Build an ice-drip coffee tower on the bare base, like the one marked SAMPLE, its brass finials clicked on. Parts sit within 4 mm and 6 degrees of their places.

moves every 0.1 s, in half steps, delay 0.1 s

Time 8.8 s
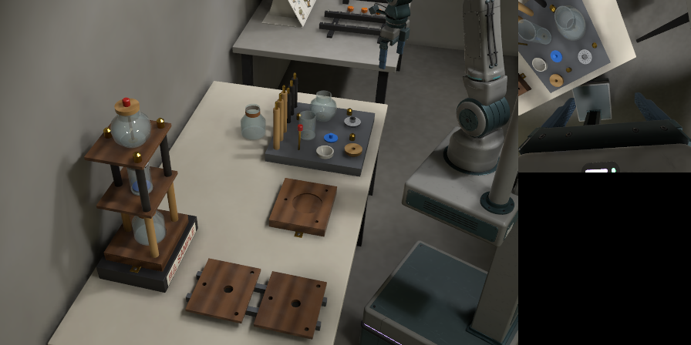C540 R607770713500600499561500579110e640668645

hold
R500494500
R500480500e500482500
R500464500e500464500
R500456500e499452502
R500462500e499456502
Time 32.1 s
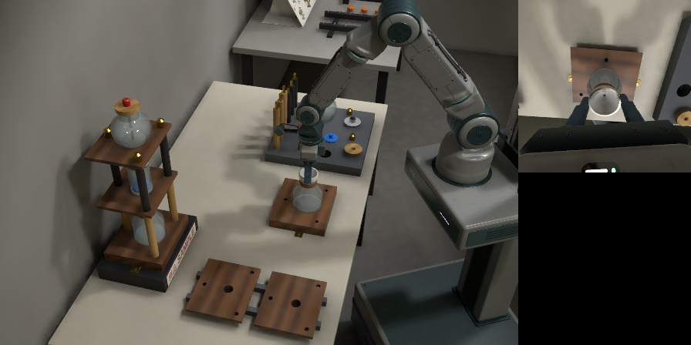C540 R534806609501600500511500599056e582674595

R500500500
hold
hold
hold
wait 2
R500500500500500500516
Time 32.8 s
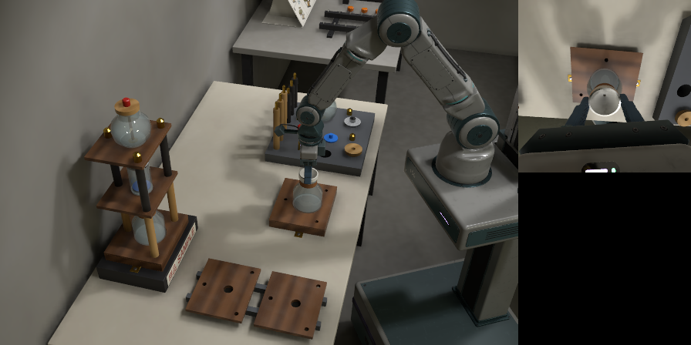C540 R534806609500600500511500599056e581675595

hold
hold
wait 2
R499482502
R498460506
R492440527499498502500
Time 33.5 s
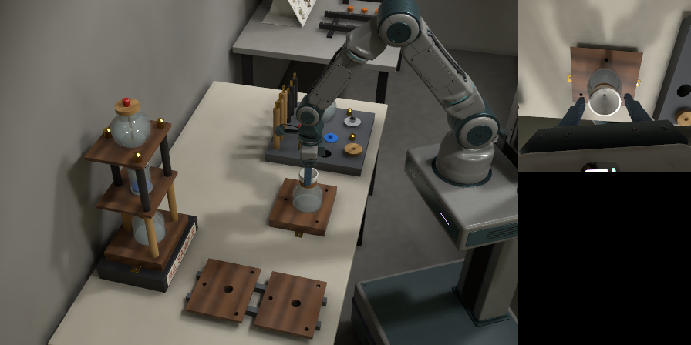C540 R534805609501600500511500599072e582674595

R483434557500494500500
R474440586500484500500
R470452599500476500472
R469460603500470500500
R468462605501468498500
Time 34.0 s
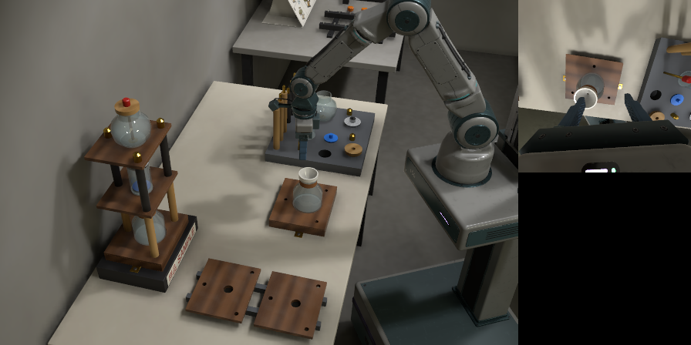C540 R529791624500600500501500600070e588670602

R466462605500468500500
R466462605502468501500
R468462605502470501500
R466460605502470501500
R467462603500468500500
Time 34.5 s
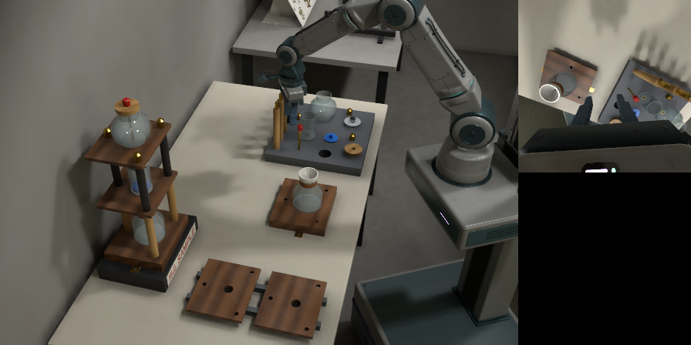C540 R520781650500600500474500597044e585674615

R466462605500468500500
R471482594500476500500
R476510578502488501500
R485532550502496501500
R491536522
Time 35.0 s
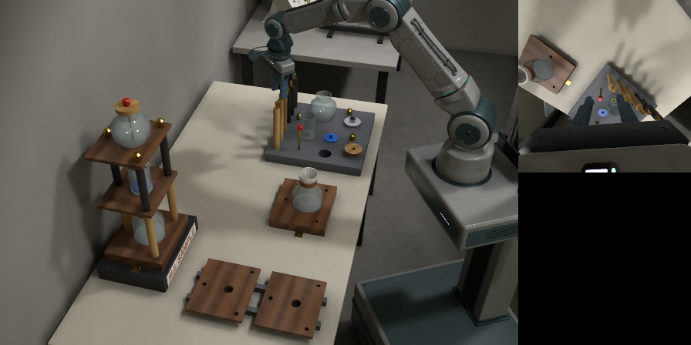C540 R513776674500600500454501589044e580683628

R496526505
R500514500
hold
hold
R501500498
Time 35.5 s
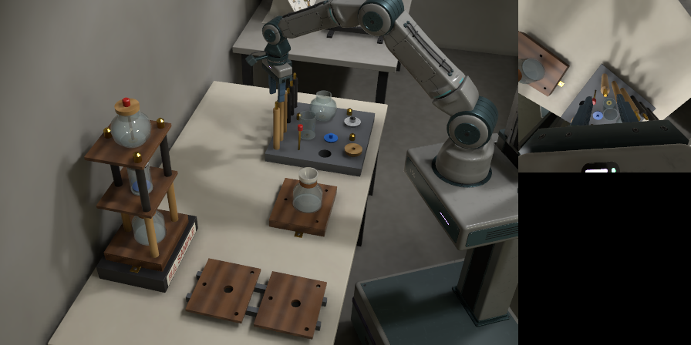C540 R511781677500600500453500588044e577686631

hold
hold
hold
R499522502
R498548501
R498576501
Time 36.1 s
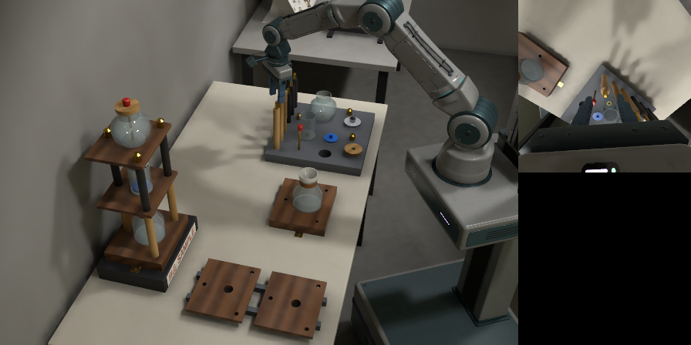C540 R512784677500600500453500588044e577687631

R498584499
R500576500
R500558500
R500540500
R500528500
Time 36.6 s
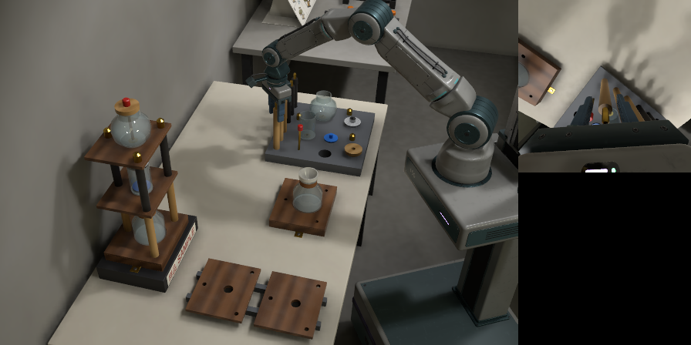C540 R511801677500600500453500588044e572694634

R500514500
hold
hold
R500500500500498500469
hold
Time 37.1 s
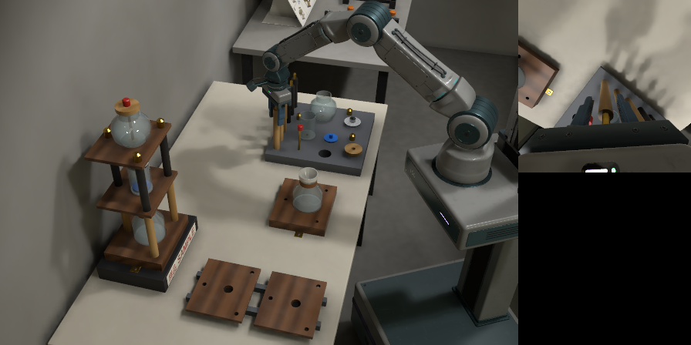C540 R511804677500600500453500588041e571696634

hold
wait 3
R502474501500500500490
R502446499
R505412489
R508398475500502500500
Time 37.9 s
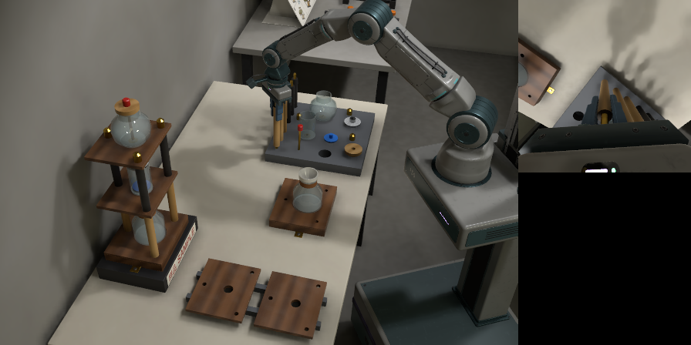C540 R511799677500600500453500588020e573694634

R514404446500506500500
R524420420498512499500
R530434401498514499500
R533438399498516499500
R533442397500516500500
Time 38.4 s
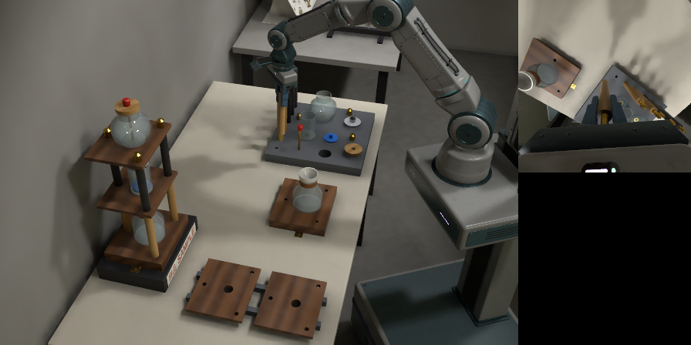C540 R516778662500600500459500591020e583678622

R533444397499516498500
R533450393499516498500
R533458391499516498500
R534470387500516500500
R535478385500516500500
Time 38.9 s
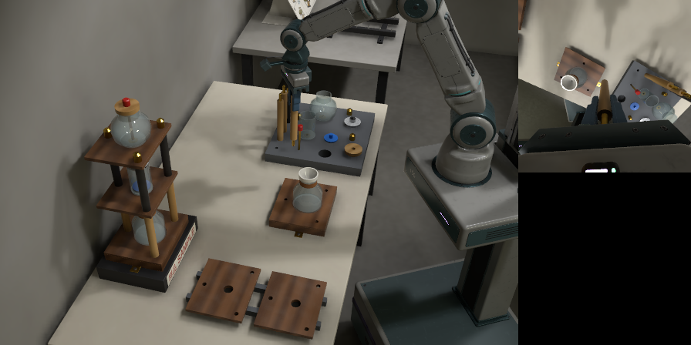C540 R524765636500600500472500596020e597665607

R536488383498516499500
R536496383498516499500
R537508386498516499500
R536520390498516499500
R530540401498512499500
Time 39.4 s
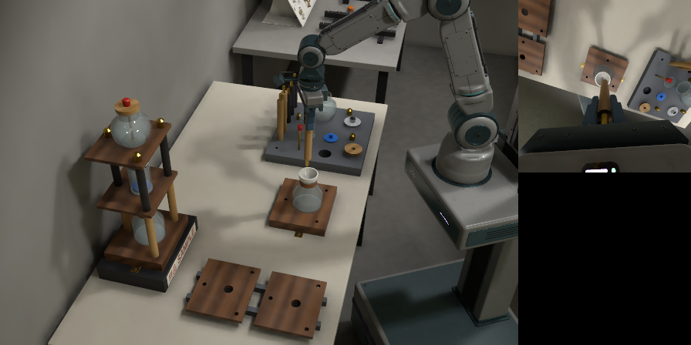C540 R533762608500600500485500599020e609660598

R525560418498508499500
R517578443
R511588464
R505596483500500500500
R502594492
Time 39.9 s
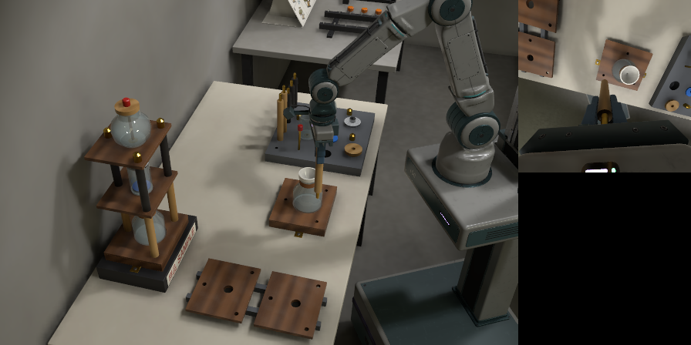C540 R539778589500600499492501600020e605661593

R501576498
R500550500
R499526502
hold
R500502500
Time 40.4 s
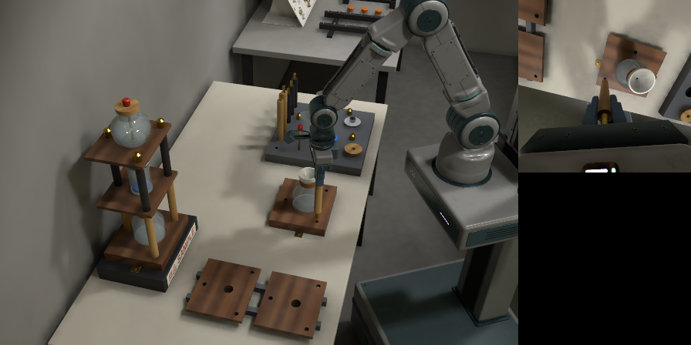C540 R540794588500600499492501600020e594666591

hold
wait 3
R500502500
R500506500
R500510500
R500512500
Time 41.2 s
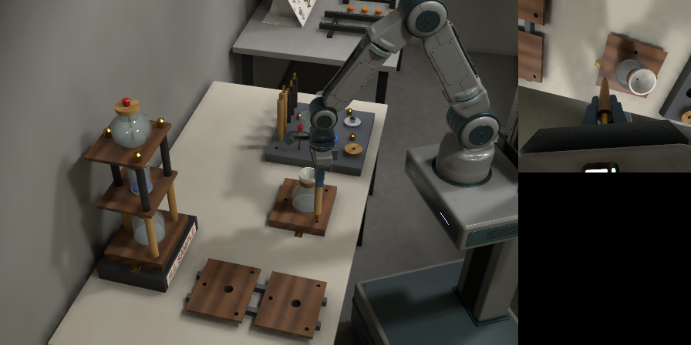C540 R540795588500600499492501600020e593667591

R500512500
R500512500
R502512501
R502512501
R500510500
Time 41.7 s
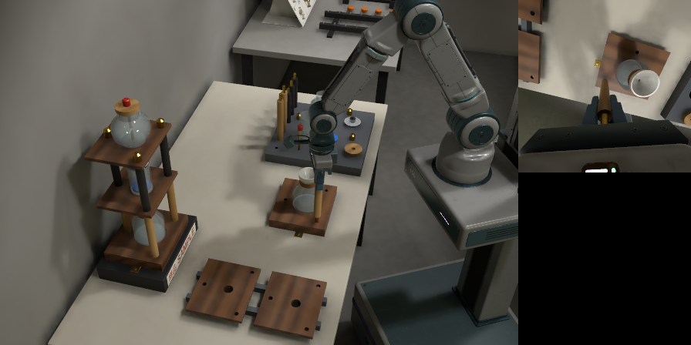C540 R540798588500600499492501600020e591668591

R500512500
R500512500
R500512500
R500510500
R500510500
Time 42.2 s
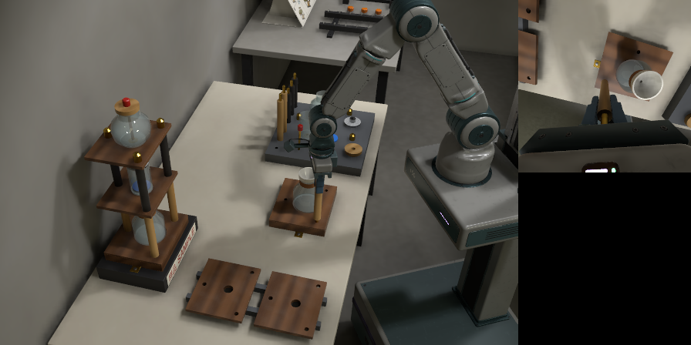C540 R540801588500600500492501600020e589670591

R500512500
R500512500
R500512500
R500510500
R500508500
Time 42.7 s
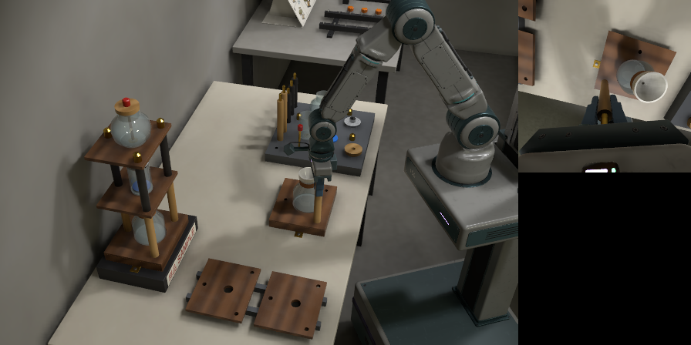C540 R540804588500600499492501600020e587671591

hold
R500500500
hold
hold
hold
hold
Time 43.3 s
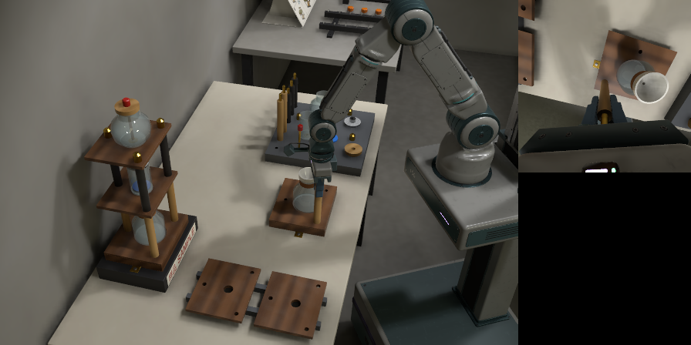C540 R540805588500600499492501600020e586671591

hold
R500500500500500500516
hold
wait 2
R500494500
R500474500
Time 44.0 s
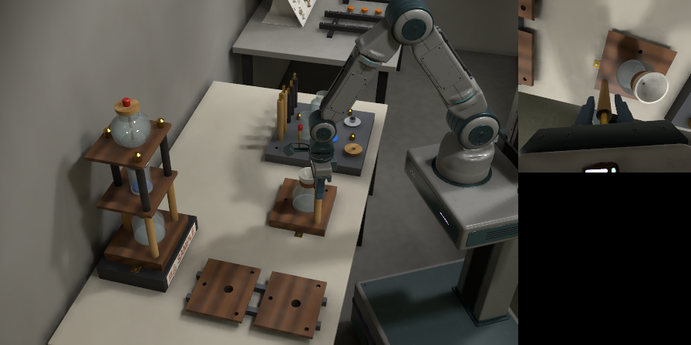C540 R540805588500600499492501600036e586671590

R500448500
R500418500
R499400504
R495398524
R489414549501498498500
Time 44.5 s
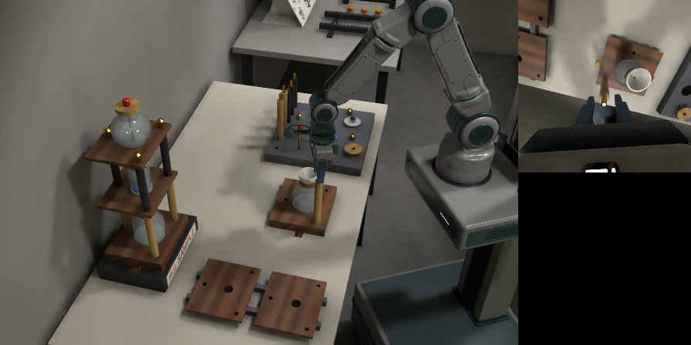C540 R539787589500600499492501600036e597665591

R479446582501494498500
R474474601500490500500
R474492611500490500500
R474494613500488500508
R474492613502488501500
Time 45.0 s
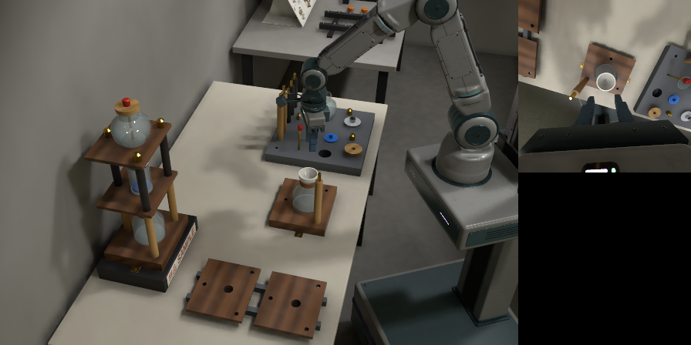C540 R534777611500600499486501599036e602662598

R472492613502488501500
R473490611502488501500
R474492611500488500500
R474492611500488500500
R474492613502490501500
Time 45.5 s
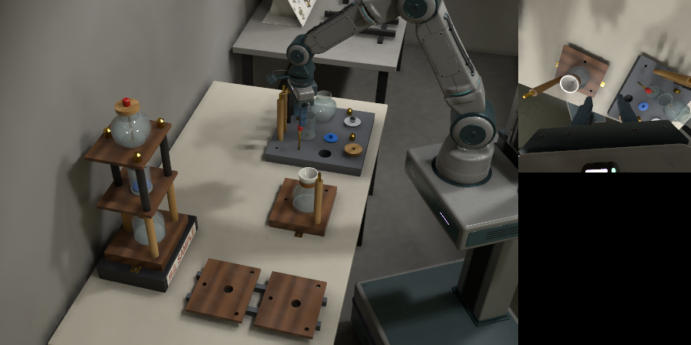C540 R527775639500600499475501597044e595667609

R473490611502488501500
R473492611502488501500
R473492611500488500500
R474492611500490500500
R475492609502488501500
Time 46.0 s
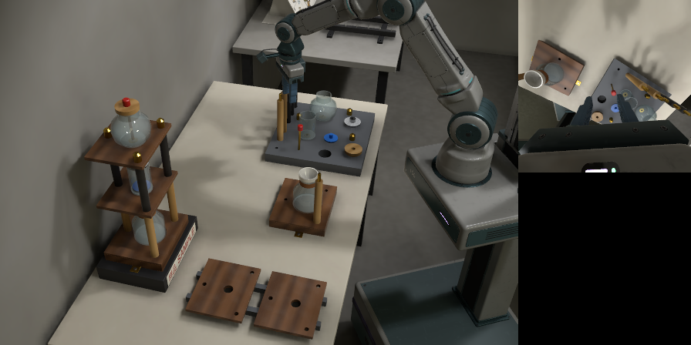C540 R520773667501600499465501594044e587675622

R475498603502490501500
R478518587
R484540566500498500500
R491546535
R497538511
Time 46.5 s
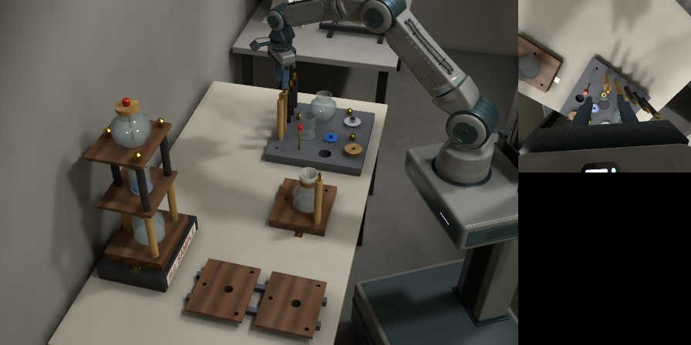C540 R515777688501600499460501592044e580687636

R500520500
R500508500
R500502500
R500502500
hold
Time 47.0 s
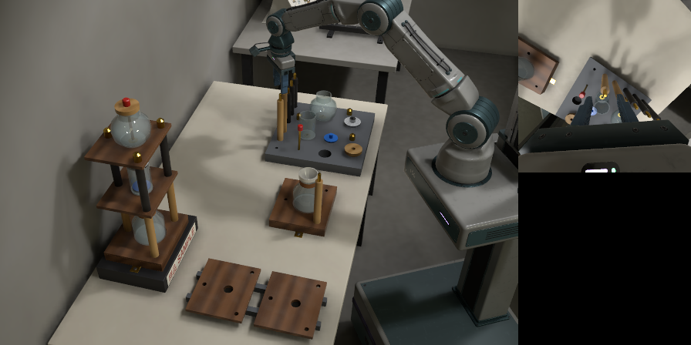C540 R515781689500600500460500592044e578690638

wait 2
R502522501
R501548502
R499576502
R498584501
R501576498
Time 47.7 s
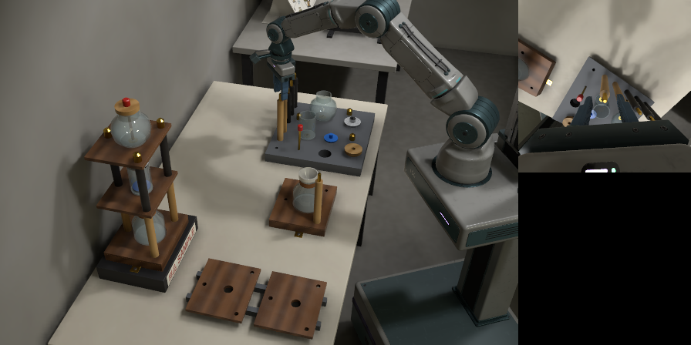C540 R515789689500600500460501592044e576693639

R500558500
R500538500
R500526500
R501514498
hold
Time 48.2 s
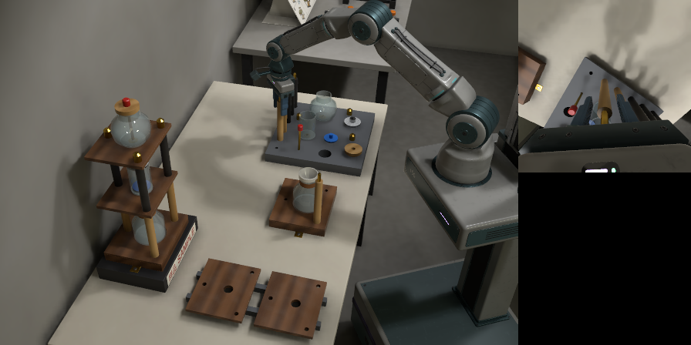C540 R515803689500600500460501592044e573699642

R500500500
R500500500502500501469
hold
hold
hold
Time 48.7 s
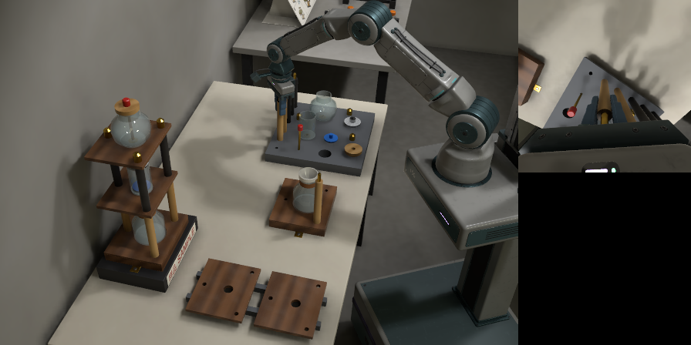C540 R515804689500600500460500592021e573699641

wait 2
R500476500500500500490
R501450498
R501420490
R502410473
R502430440498508499500
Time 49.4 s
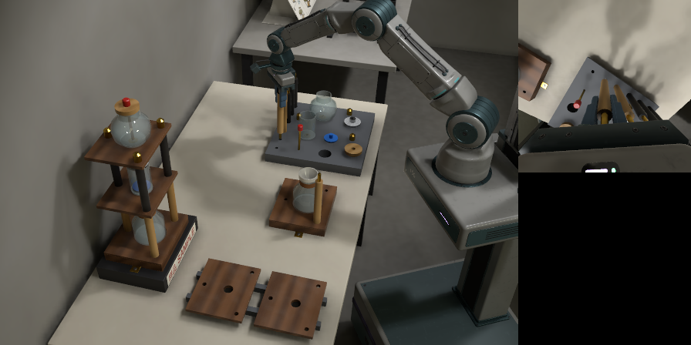C540 R515793688500600501460499592020e575695640

R503462407498518499500
R503488388498524499500
R501494385500526500500
R504496384500526500500
R504496384498528499500
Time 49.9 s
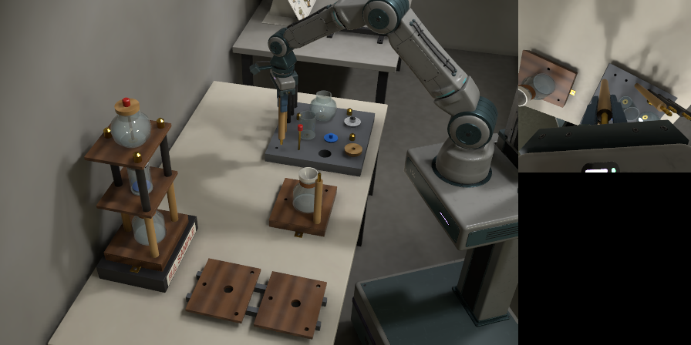C540 R515786664500600500476500597020e579682626

R504494384498528499500
R503496386498528499500
R504496384500526500500
R503496386500528500500
R503496386498526499500
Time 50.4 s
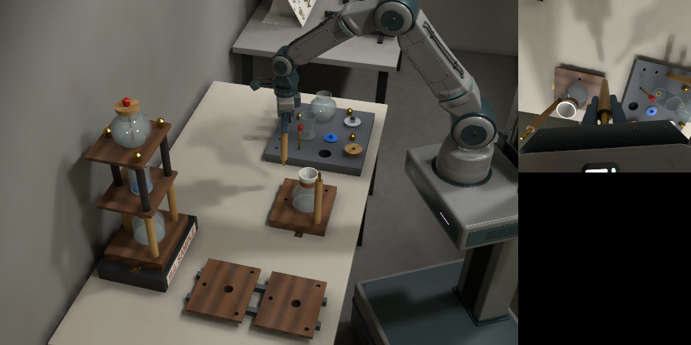C540 R517785635500600500500500600020e583675610

R504502392498524499500
R503526415
R502548440500506500500
R499554470
R499542489
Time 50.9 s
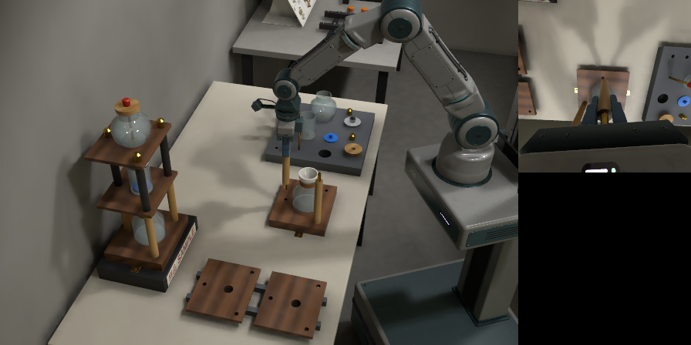C540 R517791614500600500514500599020e583674598

R501522498
R502510501
hold
hold
R500500500
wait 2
R500502500
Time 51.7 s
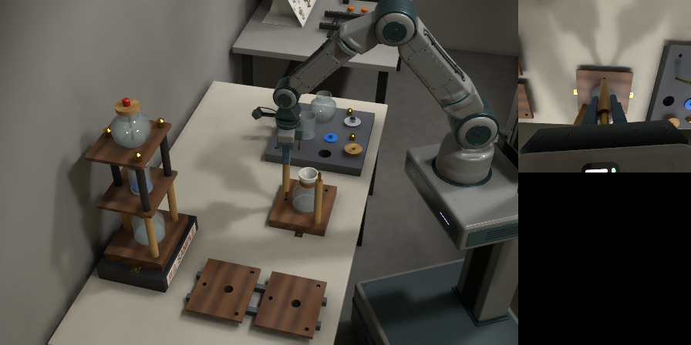C540 R518795613500600500514500599020e580676598

R500506500
R500510500
R500512500
R500512500
R500512500
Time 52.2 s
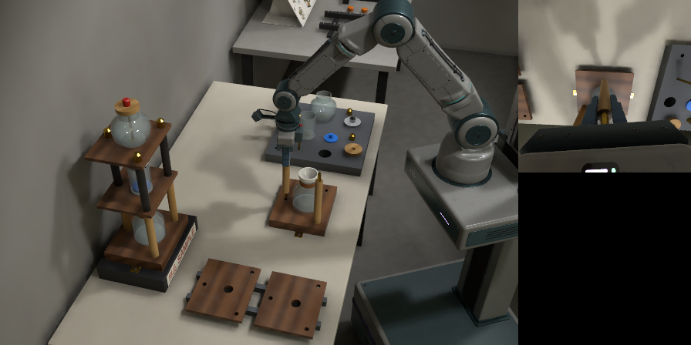C540 R517797613500600500514500599020e579677598

R500512500
R501512498
R501512498
R500510500
R500510500
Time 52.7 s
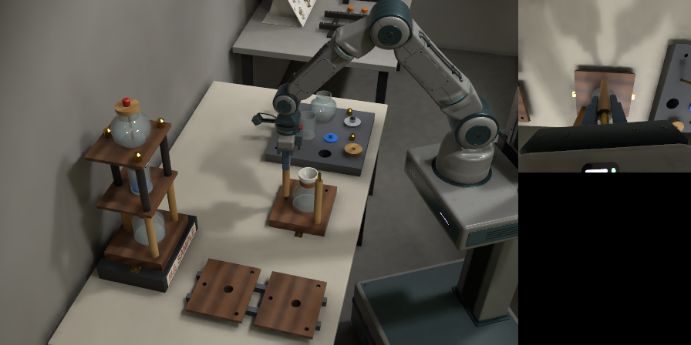C540 R518800613500600500514500599020e577678598

R500512500
R500512500
R500512500
R500512500
R500512500
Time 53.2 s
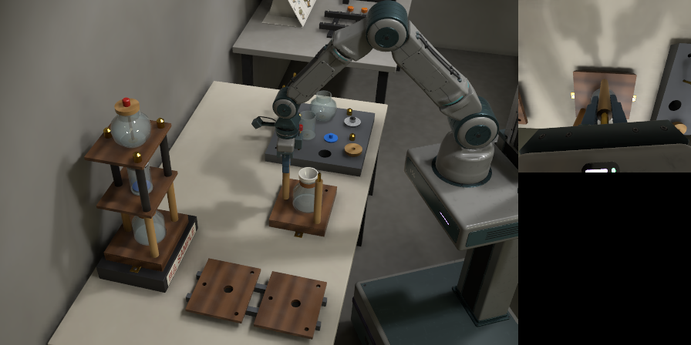C540 R517803613500600500514500599020e576680598

R500510500
R500510500
hold
hold
R500500500
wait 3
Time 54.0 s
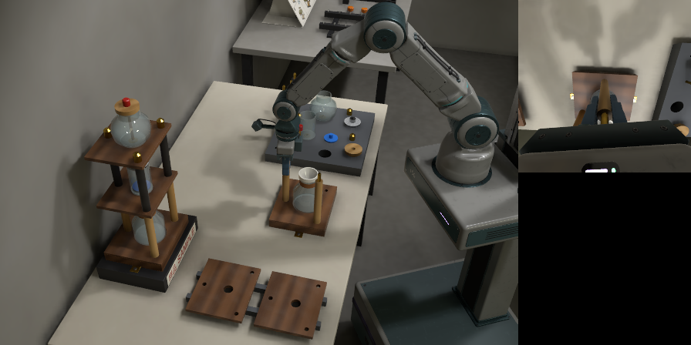C540 R517805613500600500514500599020e574681599

R500500500500500500516
hold
hold
hold
R500498500
R500482500
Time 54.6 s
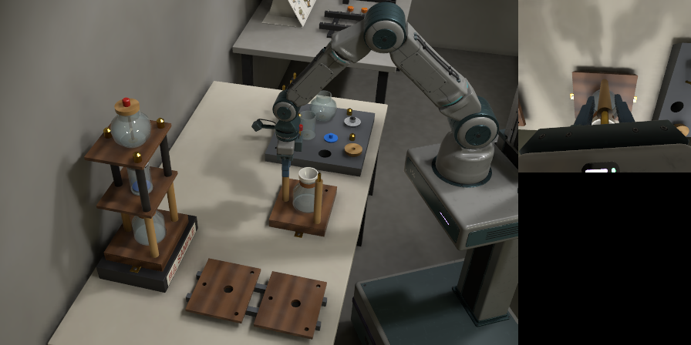C540 R517805613500600500514500599036e574681599

R500458500
R499422502
R501398502
R501394523
R501410552
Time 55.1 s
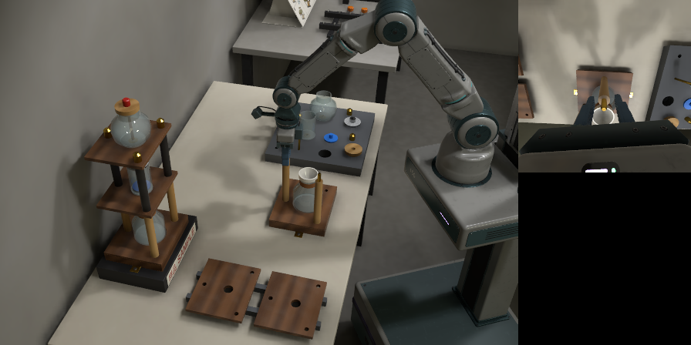C540 R517792613500600500514500599036e582674598

R500442590
R500470611501502498500
R501486620
R501488620500502500508
R503488620500502500500
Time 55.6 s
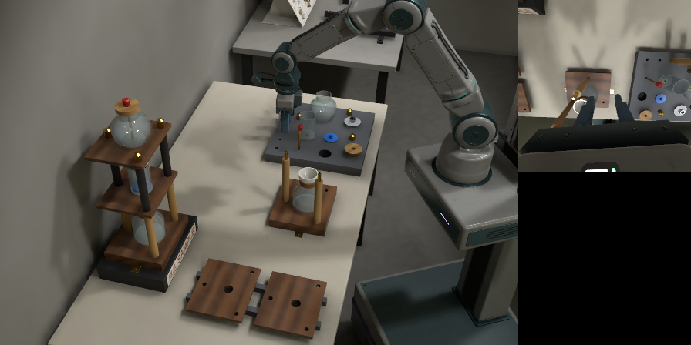C540 R517778634501600500514500599036e586672606

R503488622500504500500
R503488622
R503488622
R503488620502502501500
R501488620
